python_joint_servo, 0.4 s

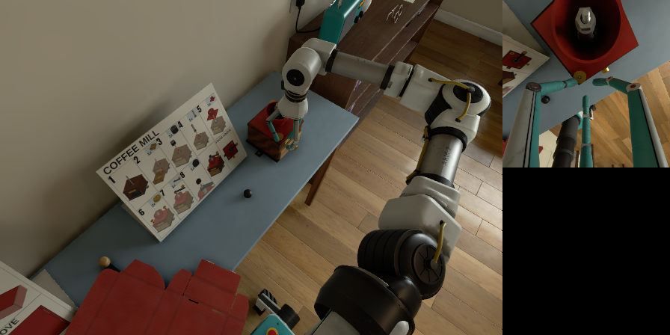R joints 119 79 -118 98 -86 86 -14, 463 -439 126, 0 1 -100, -85 -52 0, 36, tips 0 -27 200, 21 10 199, -20 11 199. Torso joints 322. Base. Camera 129 76 919, 36 -38 -85, -70 -72 3
arm.servo_j([2.071, 1.384, -2.060, 1.710, -1.495, 1.506, -0.243])
arm.gripper.move(0.036)
arm.move_thumb(0.000, -0.027, 0.200)
arm.move_index(0.021, 0.010, 0.199)
arm.move_middle(-0.020, 0.011, 0.199)
torso.move(0.322)
base.move(0.000, 0.000, 0.000)

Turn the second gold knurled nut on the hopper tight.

arm.servo_j([2.038, 1.236, -2.085, 1.552, -1.437, 1.449, 0.060])
arm.gripper.move(0.033)
arm.move_thumb(0.000, -0.021, 0.199)
arm.move_index(0.020, 0.011, 0.199)
base.move(0.000, -0.001, -0.002)
